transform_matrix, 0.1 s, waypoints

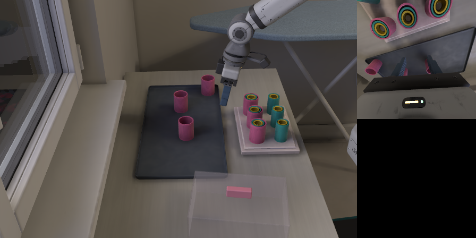R 538 -196 128, 17 -5 -98, 35 94 1, 56. Camera 796 889 821, -8 -82 -57, -99 13 -4
matrix: -0.922 0.349 0.166 0.538 0.345 0.937 -0.055 -0.196 -0.175 0.007 -0.985 0.128; gripper: 0.056

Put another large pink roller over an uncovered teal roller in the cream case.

matrix: -0.911 0.377 0.170 0.558 0.371 0.926 -0.068 -0.220 -0.183 0.001 -0.983 0.129
